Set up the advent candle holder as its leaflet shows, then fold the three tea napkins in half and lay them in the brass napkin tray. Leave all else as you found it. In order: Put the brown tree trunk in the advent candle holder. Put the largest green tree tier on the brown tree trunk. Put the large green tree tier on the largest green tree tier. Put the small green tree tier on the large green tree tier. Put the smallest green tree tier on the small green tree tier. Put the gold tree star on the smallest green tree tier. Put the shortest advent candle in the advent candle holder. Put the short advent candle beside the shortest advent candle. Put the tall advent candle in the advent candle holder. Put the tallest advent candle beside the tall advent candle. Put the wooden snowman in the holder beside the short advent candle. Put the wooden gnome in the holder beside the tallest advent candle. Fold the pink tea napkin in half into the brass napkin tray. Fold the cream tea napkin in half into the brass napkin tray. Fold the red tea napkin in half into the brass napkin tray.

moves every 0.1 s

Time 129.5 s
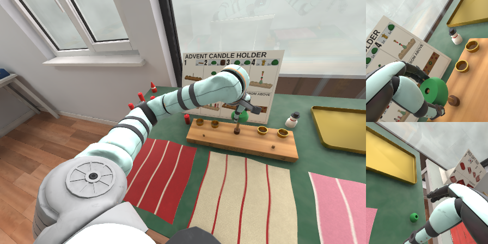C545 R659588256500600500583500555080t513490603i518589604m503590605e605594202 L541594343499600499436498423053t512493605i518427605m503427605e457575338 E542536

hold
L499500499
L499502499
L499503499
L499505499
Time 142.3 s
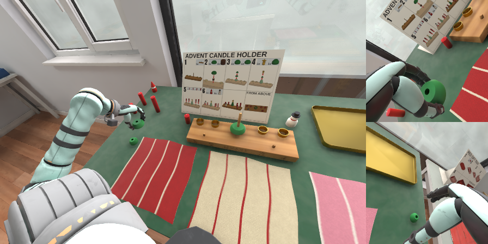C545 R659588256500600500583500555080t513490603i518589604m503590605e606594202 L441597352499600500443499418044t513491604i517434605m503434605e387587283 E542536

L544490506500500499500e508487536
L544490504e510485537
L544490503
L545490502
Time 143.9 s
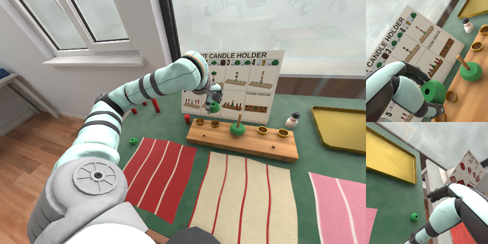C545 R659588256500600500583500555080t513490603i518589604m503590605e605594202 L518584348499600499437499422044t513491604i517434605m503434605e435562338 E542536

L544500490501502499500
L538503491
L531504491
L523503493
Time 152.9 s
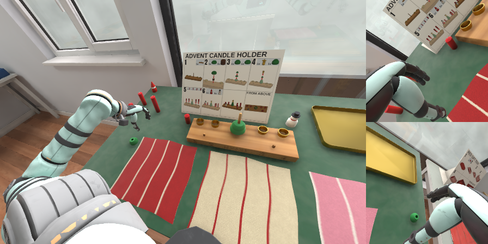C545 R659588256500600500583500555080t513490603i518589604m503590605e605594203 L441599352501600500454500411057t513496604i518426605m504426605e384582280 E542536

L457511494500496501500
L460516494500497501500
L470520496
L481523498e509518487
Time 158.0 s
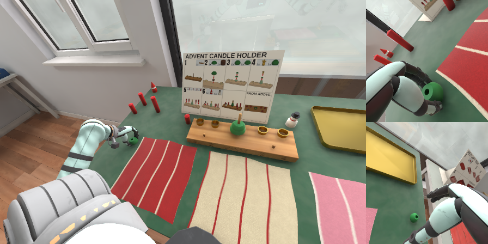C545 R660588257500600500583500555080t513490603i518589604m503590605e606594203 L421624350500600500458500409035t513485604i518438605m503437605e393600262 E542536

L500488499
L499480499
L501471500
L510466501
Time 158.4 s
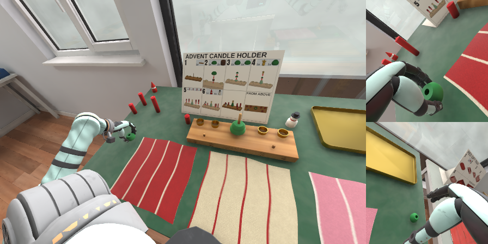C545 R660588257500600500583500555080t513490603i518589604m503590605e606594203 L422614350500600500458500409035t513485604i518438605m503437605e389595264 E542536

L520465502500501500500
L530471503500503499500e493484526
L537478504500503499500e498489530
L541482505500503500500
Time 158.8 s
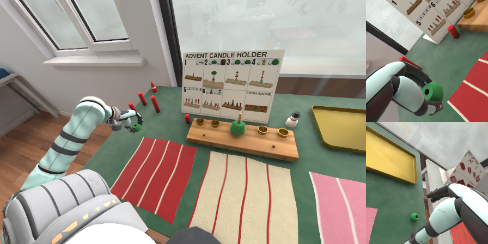C545 R660588257500600500583500555080t513490603i518589604m503590605e606594203 L434604352500600500456500410035t513485604i518438605m503437605e385586275 E542536

L542484505500503500500
L542485504501503499500
L542485504501503499500
L542485503500503499500e511483539
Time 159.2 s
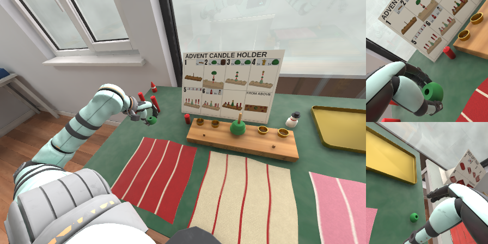C545 R659588256500600500583500555080t513490603i518589604m503590605e606594203 L453597354499600500452500412035t513485604i518438605m503437605e386578292 E542536

L542486502500504499500
L543487500500504499500
L543487498500503499500
L544487497500503499500
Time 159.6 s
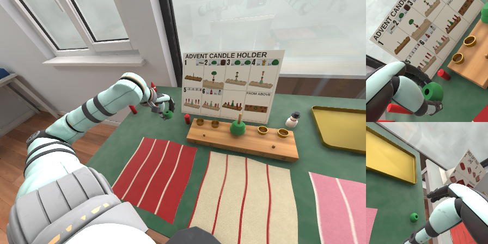C545 R660588257500600500583500555080t513490603i518589604m503590605e605594202 L475592355499600500447499415035t513485604i518438605m503437605e393567308 E542536

L544488496500504499500e523466534
L544488494500504499500e526464531
Re500499501 L543489493500504499500e530464529
Re500499500 L542489492e533481527
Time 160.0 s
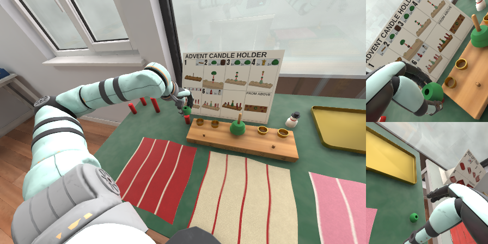C545 R659588256500600500583500555080t513490603i518589604m503590605e605594202 L494588352499600500443499418035t513485604i518438605m503437605e405550323 E542536

L542490492500503498500e539510529
L543490491500504498500
L544490491500504499500
L544491490501504499500
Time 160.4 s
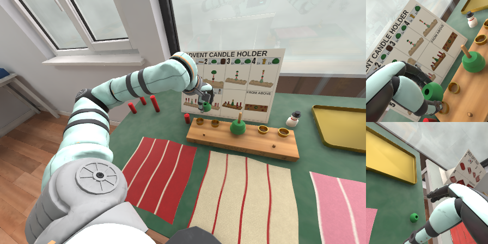C546 R659587256500600500583500555080t513490603i518589604m503590605e605593202 L511584349499600499440499420035t513486604i518438605m503437605e423555334 E542536

L544493489501504499500
L544496489
L542500490500502499500
L536503492500501499500
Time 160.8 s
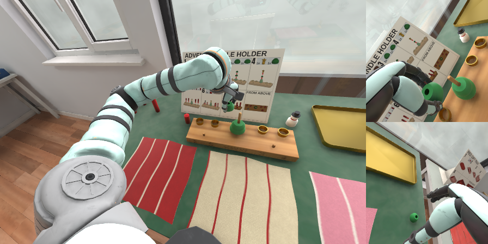C545 R659587256500600500583500555080t513490603i518589604m503590605e605594202 L532583344499600500436499423035t513486604i518438605m503437605e444560340 E542536

L530505493e534513500
L522504495e526512499
L514503496
L506502497
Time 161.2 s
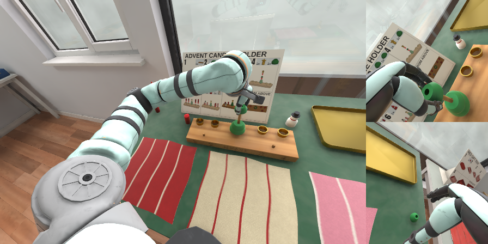C545 R659588256500600500583500555080t513490603i518589604m503590605e605594202 L542586342500600500436500423035t513486604i518438605m503437605e456564341 E542536

hold
hold
L499498500
hold
hold
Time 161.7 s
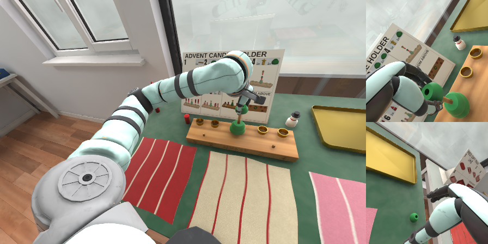C545 R659588256500600500583500555080t513490603i518589604m503590605e605594202 L542586343500600500436500423035t513486604i518438605m503437605e457564341 E542536

hold
hold
L498498499
Lt500486498i498509499m501505499
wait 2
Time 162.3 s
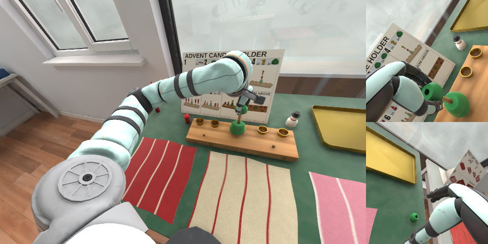C545 R659588256500600500583500555080t513490603i518589604m503590605e605594202 L542586342500600500436500423035t513486604i517438605m504437605e456564341 E542536

L499501500500500501500
L499503500500500502500
L499504500
L499503499
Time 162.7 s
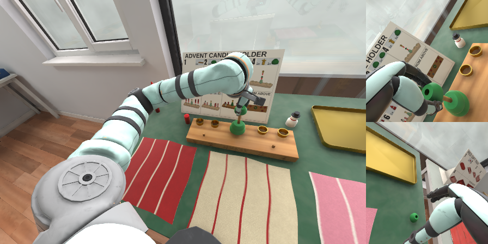C545 R659588256500600500583500555080t513490603i518589604m503590605e605594202 L541587343498600500436499423035t513486605i517438606m504437605e457564341 E542536

L499502499
L499502499
L499502499
L499502499
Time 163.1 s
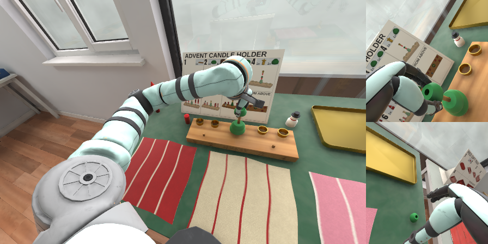C545 R659588256500600500583500555080t513490603i518589604m503590605e605594202 L541589343498600500436499423035t513486605i517438606m504437605e456565340 E542536

L499501499
L500501499
L500501499
L499501500
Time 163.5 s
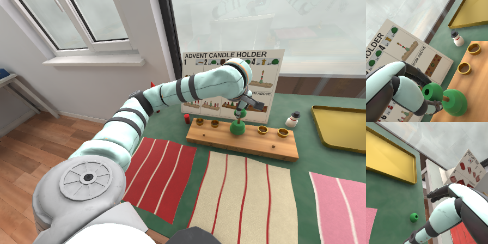C545 R659588256500600500583500555080t513490603i518589604m503590605e605594202 L542590343498600500436499423035t513486605i517438606m504437605e456566340 E542536

L499502499
L499503499
L499503499
L499503500
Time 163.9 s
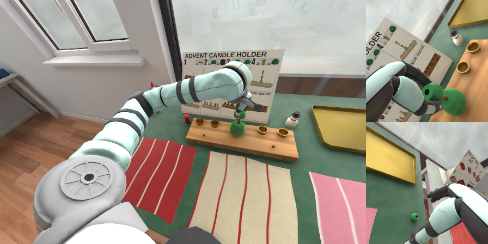C545 R659588256500600500583500555080t513490603i518589604m503590605e605594202 L542592343498600500436499423035t513486605i517438606m504437605e456567340 E542536

L499503500
L499502499
L499501499
hold
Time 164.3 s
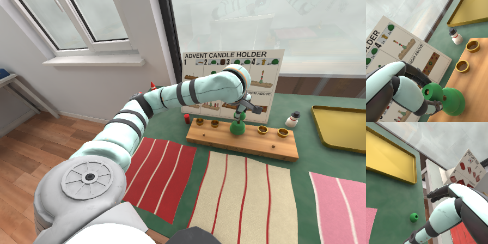C545 R659588256500600500583500555080t513490603i518589604m503590605e605594202 L541594343498600500436499423035t513486605i517438606m504438605e456568340 E542536

hold
hold
L499500499
L499502499
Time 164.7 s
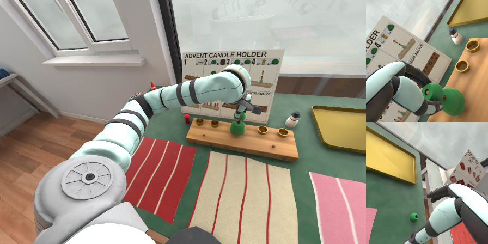C545 R659588256500600500583500555080t513490603i518589604m503590605e605594202 L541594343498600500436499423035t513486605i517438606m504437605e456568340 E542536

L499504499
L499507500
L499509500
L499510499
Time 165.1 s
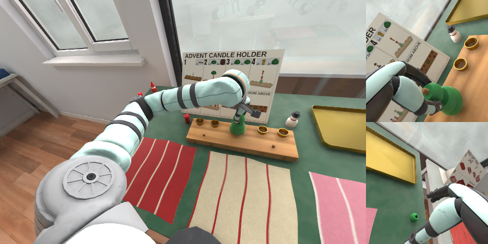C545 R659588256500600500583500555080t513490603i518589604m503590605e605594202 L542598343498600500436499423035t513486605i517438606m504438605e455571339 E542536

L499509499
L499508499
L499505499
L499503499
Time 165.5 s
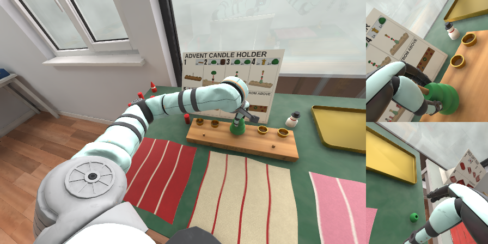C545 R659588256500600500583500555080t513490603i518589604m503590605e605594202 L541602343498600500436499423035t513486605i517438606m504437605e455573338 E542536

hold
hold
hold
Lt500493499i500504499m500503499
Lt500501500i500501500m500501500
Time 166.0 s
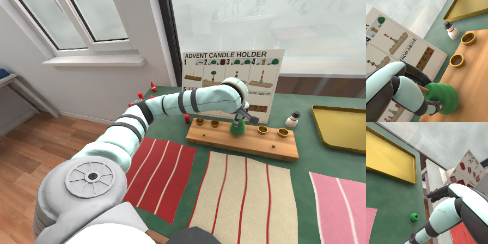C545 R659588256500600500583500555080t513490603i518589604m503590605e605594202 L541602343498600500436499423036t513486605i517438606m504437605e455573338 E542536

Li500499500m500499500
Lt500501500i500498500m500498500
Lt500502500i500498500m500497500
Lt500503500i500497500m500497500
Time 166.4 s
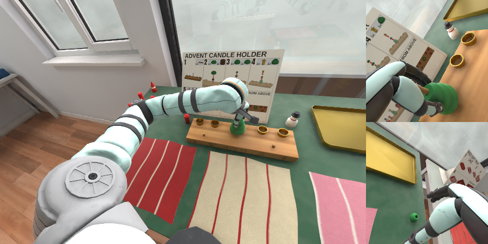C545 R659588256500600500583500555080t513490603i518589604m503590605e605594202 L541602343498600500436499423040t513488605i517435606m504435605e455573338 E542536

Lt500507500i500492500m500493500
Lt500505500
Lt500503500i501495500
hold
hold
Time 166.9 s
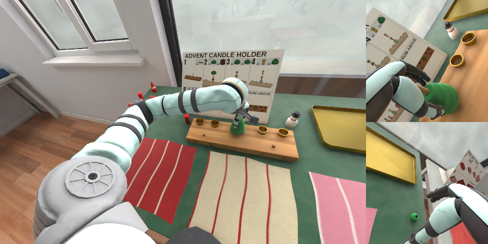C545 R659588256500600500583500555080t513490603i518589604m503590605e605594202 L541602343498600500436499423052t513493605i518428606m504429605e455573338 E542536

hold
L499492500
L499485500
L499478499
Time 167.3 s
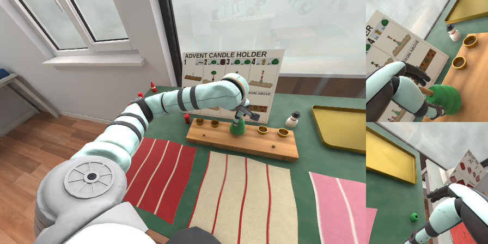C545 R659588256500600500583500555080t513490603i518589604m503590605e605594202 L541598343498600500436499423052t513493605i518428606m504429605e455572339 E542536

L499472499
L497466501
L491464504500499500500t500499500i500501500m500501500
L479476511500497500500t500496500e485488501
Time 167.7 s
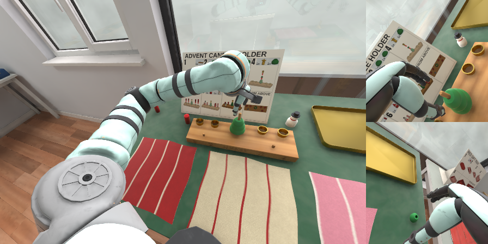C545 R659588256500600500583500555080t513490603i518589604m503590605e605594202 L539585344499600500437499422052t513493605i518428606m504429605e455563341 E542536

L468492517500495500500t500498500m500502500
L463501520500494500500t500497500
L462503520500494500500t500493500i500504500m500503500
L463503520500495500500t500499500i500499500m499500500
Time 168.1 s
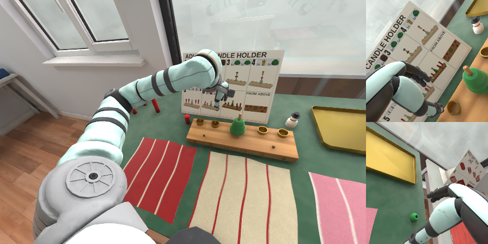C545 R659588256500600500583500555080t513490603i518589604m503590605e605594202 L523586353499600500444499417045t513488605i518431606m504431605e440561339 E542536

L463503520500494500500t500495500i500503500m500502500
L463503519500494500500t500502500i500501500m500501500
L463503519500494500500t500501500m500502500e469494488
L463503520501494500500i500502500
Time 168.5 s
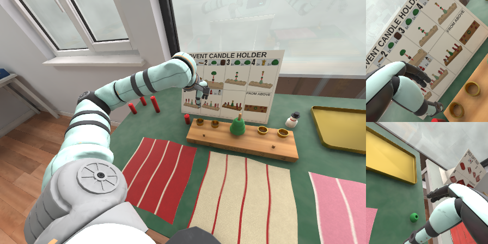C545 R659588256500600500583500555080t513490603i518589604m503590605e605594202 L507588363500600500452500412043t513488605i518432606m504432605e423557334 E542536

L464505520500494500500
L465510519500495500500
L469516516500496500500
L477520512
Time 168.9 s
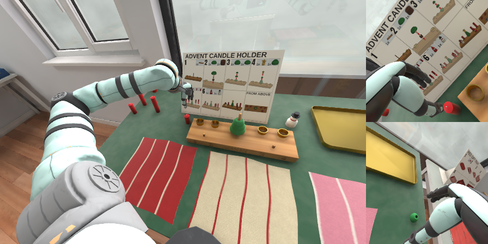C545 R659588256500600500583500555080t513490603i518589604m503590605e605594202 L493594371500600499458500409043t513488605i518433606m503433605e412551328 E542536

L485522508
L491518504
L495512502
L497506500
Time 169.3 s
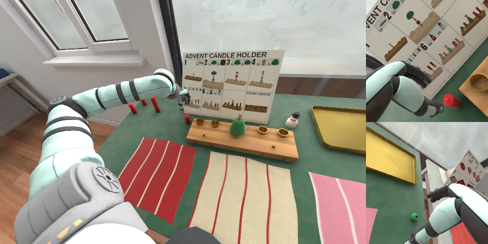C545 R659588256500600500583500555080t513490603i518589604m503590605e605594202 L489601373500600499458500409043t513488605i518433606m503433605e409553326 E542536

hold
hold
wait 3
L500498498
hold
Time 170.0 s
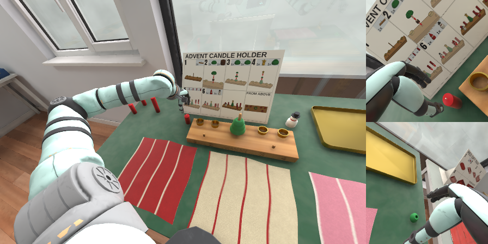C545 R659588256500600500583500555080t513490603i518589604m503590605e605594202 L489602373500600500458500409043t513488605i518433606m503433605e409554326 E542536

L500498499
hold
hold
E492501
E469504
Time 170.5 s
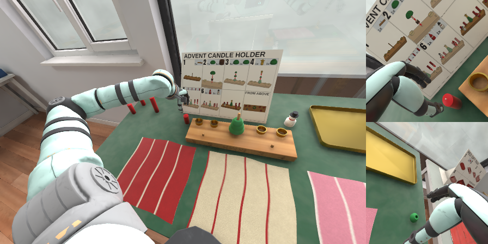C546 R659588259500600500582500557080t513490603i518589604m503590605e606594204 L487601373500600499460500409043t513488605i518433606m503433605e407554324 E541536

E436509
E405513
E386516
E384517
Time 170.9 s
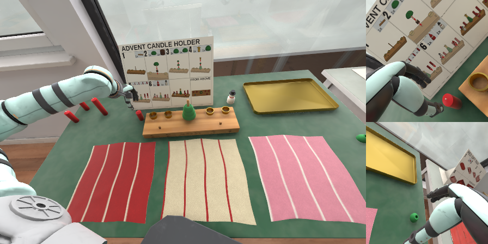C551 R641586310500600500559500581080t513490603i518589604m503590605e609592240 L441600360500600500492500400043t513488605i518433606m503433605e382552288 E521539

E400515
E431510
hold
hold
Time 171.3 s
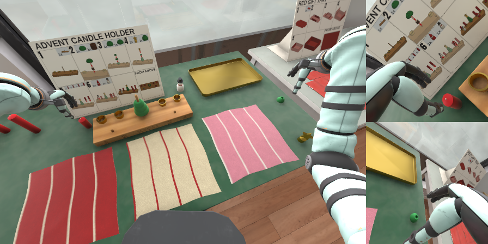C556 R604585354500600500527500596080t513490603i518589604m503590605e599590277 L399598332500600500527500404043t513488605i518433606m503433605e369550243 E500542

hold
hold
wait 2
R501499499
R503501501t500503501i500498501m500499500
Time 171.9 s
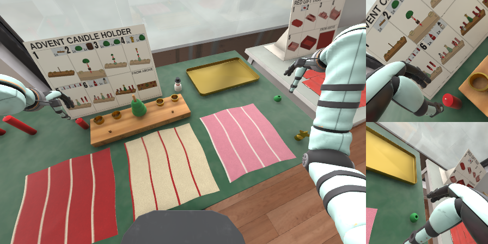C556 R603585355500600500526500596080t513490603i518589604m503590605e598590278 L398598331500600500528500404043t513488605i518433606m503433605e369550242 E500542

R505503503t500510503i500494502m500496501
R509505506t500504501i500496501m500495500
R511508508500499500500t500510502i500493502m500495500
R514511511t500500499i500501500m500500499
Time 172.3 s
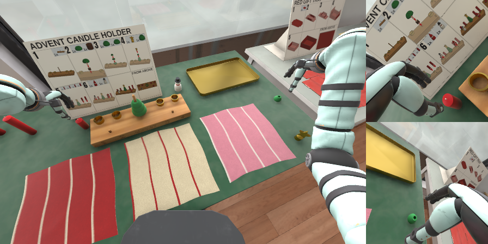C556 R607588358500600500526500597074t513496605i518582606m503585605e600589278 L398598331500600500528500404043t513488605i518433606m503433605e369550242 E500542

R517512513t500502499i500498499m500496500
R518513513501499500500t500501499i500494499m500495500
R517514513t500505500m500489500
R516515513501499500500t500510500m500488500
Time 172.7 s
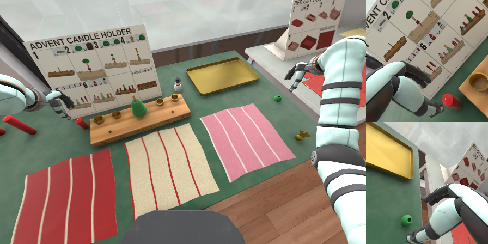C556 R614594364500600500525500597065t513500605i518575607m504579605e602587278 L398598331500600500528500404043t513488605i518433606m503433605e369550242 E500542

R515517512t500505500i500495499m500494500
R512520509t500504500i500498499m500495500
R509521506t500503500i500497500m500497500
R506520504m500499500
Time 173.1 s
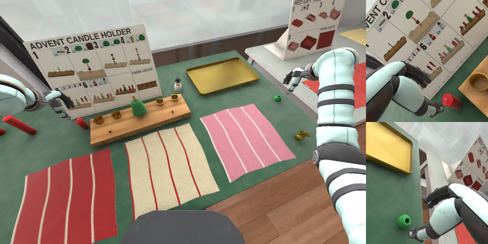C556 R620605369500600500524500597052t513507605i518572605m504571605e602586279 L398598331500600500528500404043t513488605i518433606m503433605e369550242 E500542

R503517502t501515499i500491500m500495499
R502512501t499500500i500500499m500499500
R501508500t500512498i500492499m500495499
Rt499495500i500503500m500501500
